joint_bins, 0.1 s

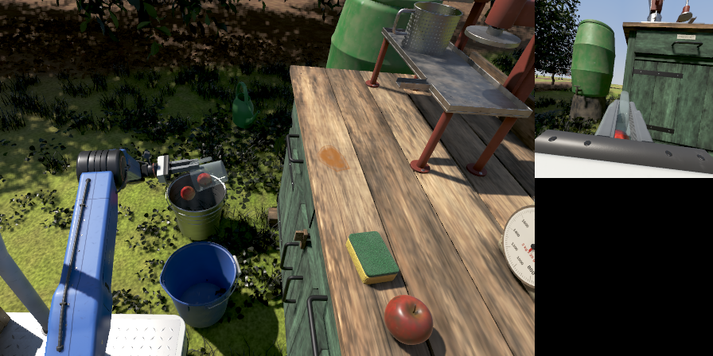R joints -100 74 64 -95 96 -41, 377 885 423, 98 16 14, 17 -99 -2, 22. Camera 572 -262 1392, 8 74 -67, 100 -3 9

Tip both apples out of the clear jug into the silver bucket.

128 131 126 125 132 128 0
